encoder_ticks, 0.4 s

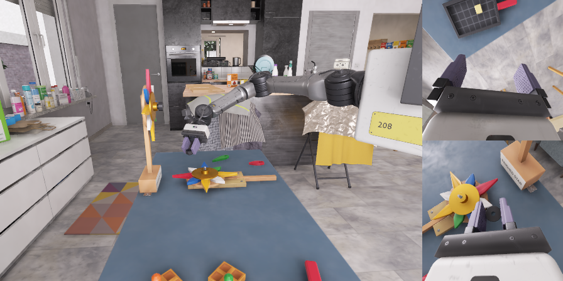R joints 66 91 -87 95 -34 33 -74, 478 -537 856, 65 50 -58, 61 -79 0, 29. L joints 86 54 -63 110 -79 96 -10, 488 235 1048, 10 -30 -95, -93 -37 2, 94. Torso joints 221. Base. Camera 857 248 1159, -49 -82 -30, -85 52 -1
2799,3088,1060,3124,1660,2427,1207,29,3031,2660,1335,3303,1151,3137,1936,94,221,0,0,2048

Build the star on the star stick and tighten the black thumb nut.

2785,3049,1083,3215,1597,2444,1224,0,3031,2660,1335,3303,1151,3137,1937,94,221,0,0,2048
